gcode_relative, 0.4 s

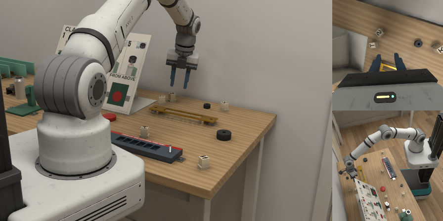R 701 306 94, 1 17 -99, 60 -79 -13, 38. Base. Camera -342 -648 513, 67 65 -35, 70 -71 2

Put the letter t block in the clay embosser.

G91 G1 X-7.7 Y38.8 Z-29.3 A1.6 B0.1 C1.1 S37.8
